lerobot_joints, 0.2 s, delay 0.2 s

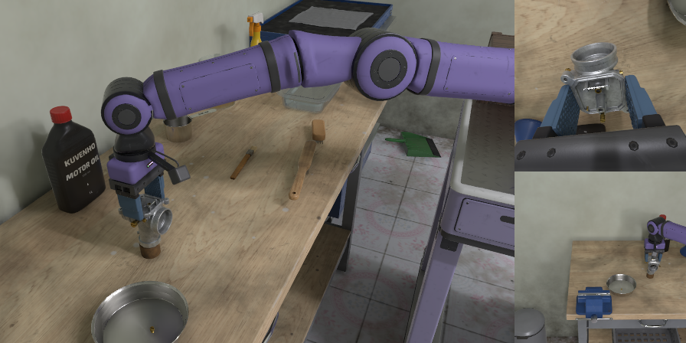R joints 58 74 10 27 -9 78 -145, 721 -797 127, 1 0 -100, 100 2 1, 56. Camera 1234 -332 622, -76 -35 -55, -42 91 -1
{"j1.pos": 58.3, "j2.pos": 74.3, "j3.pos": 10.0, "j4.pos": 27.2, "j5.pos": -9.4, "j6.pos": 78.5, "j7.pos": -144.7, "grip.pos": 60}

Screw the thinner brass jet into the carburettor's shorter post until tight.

{"j1.pos": 58.3, "j2.pos": 73.9, "j3.pos": 10.0, "j4.pos": 28.2, "j5.pos": -9.5, "j6.pos": 77.9, "j7.pos": -145.1, "grip.pos": 74}
